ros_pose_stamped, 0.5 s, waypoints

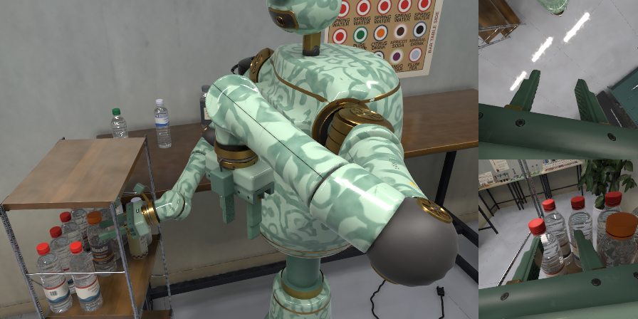R 541 -153 1144, 98 0 -21, 1 -100 1, 44. L 252 289 1429, -1 1 -100, -47 88 1, 50. Base. Camera 379 815 1839, -21 -86 -47, -97 25 -3
right_pose: {position: {x: 0.5411, y: -0.1530, z: 1.1444}, orientation: {x: 0.777, y: 0.005, z: 0.629, w: 0.002}}
right_gripper: {position: 0.0445}
left_pose: {position: {x: 0.2521, y: 0.2888, z: 1.4289}, orientation: {x: 0.243, y: -0.970, z: -0.004, w: 0.005}}
left_gripper: {position: 0.0502}
base: {forward: 0.0000, left: 0.0000, turn_left: 0.000}

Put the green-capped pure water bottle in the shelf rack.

right_pose: {position: {x: 0.4359, y: -0.2555, z: 1.1564}, orientation: {x: 0.773, y: 0.000, z: 0.635, w: 0.009}}
left_pose: {position: {x: 0.2521, y: 0.2885, z: 1.4291}, orientation: {x: 0.244, y: -0.970, z: -0.004, w: 0.005}}
base: {forward: 0.0000, left: 0.0001, turn_left: 0.000}
